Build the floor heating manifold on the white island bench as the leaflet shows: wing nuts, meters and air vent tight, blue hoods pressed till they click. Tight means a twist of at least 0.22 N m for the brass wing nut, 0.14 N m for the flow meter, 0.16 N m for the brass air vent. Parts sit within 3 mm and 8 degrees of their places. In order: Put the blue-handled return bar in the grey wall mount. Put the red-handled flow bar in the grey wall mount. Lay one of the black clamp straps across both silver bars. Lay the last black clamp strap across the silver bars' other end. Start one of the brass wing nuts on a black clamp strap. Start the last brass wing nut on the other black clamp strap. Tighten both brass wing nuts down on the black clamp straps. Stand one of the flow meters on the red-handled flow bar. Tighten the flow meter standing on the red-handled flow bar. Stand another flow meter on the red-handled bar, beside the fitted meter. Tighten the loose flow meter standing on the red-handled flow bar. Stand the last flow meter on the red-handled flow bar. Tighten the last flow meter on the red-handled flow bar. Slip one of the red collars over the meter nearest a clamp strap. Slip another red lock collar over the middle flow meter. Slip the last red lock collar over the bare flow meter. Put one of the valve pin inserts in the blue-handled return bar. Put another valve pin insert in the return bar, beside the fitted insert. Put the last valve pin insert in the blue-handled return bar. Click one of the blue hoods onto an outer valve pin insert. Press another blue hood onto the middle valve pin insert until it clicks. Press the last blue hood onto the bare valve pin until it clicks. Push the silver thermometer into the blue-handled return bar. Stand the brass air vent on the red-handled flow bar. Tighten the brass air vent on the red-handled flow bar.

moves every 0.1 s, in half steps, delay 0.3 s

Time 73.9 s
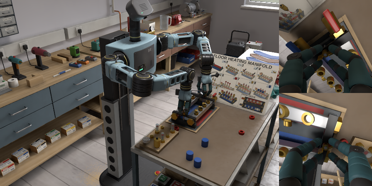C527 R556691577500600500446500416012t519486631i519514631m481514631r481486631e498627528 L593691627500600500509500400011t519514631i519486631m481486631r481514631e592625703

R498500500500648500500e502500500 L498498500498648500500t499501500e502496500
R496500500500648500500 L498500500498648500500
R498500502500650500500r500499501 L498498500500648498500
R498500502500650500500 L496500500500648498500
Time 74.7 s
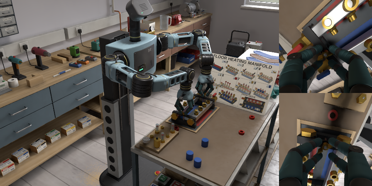C527 R556691577500600500419500559012t519486631i519514631m481514631r481485632e498628528 L593692627500600500400500495012t518514631i519486631m481486631r481514631e592625703

R498498500500648500500 L498498500500646500500t501500501
R498500500500648500500i500501500e500500500 L498498500500646500500t500499500
R498496500500636500500 L498496500500634500500
R496484500500568500500i500502500 L498482498500566500500m500500501
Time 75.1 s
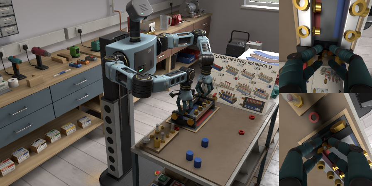C527 R556691577500600500486500599012t519486631i519513631m481514631r481486631e498629528 L593692627500600500427500569013t519515632i519486631m481486630r481514631e592625703

R496470500500486500500 L498470498500486500500
R496470500500414500500 L498468500500416500500t500499499m500500501
R498480500502376500500 L496480500500376500500e500492496
R498490500500358500500i500499500 L496490500500358500500e500490500
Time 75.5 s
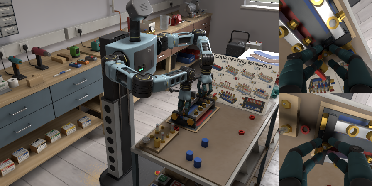C527 R556690577500600500534500594013t519486631i519515631m481514631r481486631e498628528 L593690627500600500466500594012t519514632i519486631m481486631r481514631e592624703

R498496500500354500500 L498496500500352500500
R498498500500352500500 L498498500500352500500
R498500500500352500500 L498498500500352500500
R496500500500350500500e500494500 L496500500500352500500
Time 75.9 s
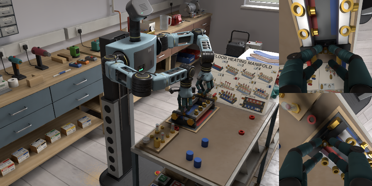C527 R556687577500600500464500593013t519486631i519515631m481514631r481486631e498627528 L593687627500600500413500550011t519513631i519486631m481486632r481514631e592623703

R496500500500350500500 L496500500500350500500
R496500500500350500500 L498500500500350500500
R498500500500350498500 L498498500500350500500
R498498500500352498500 L498498500500352500500
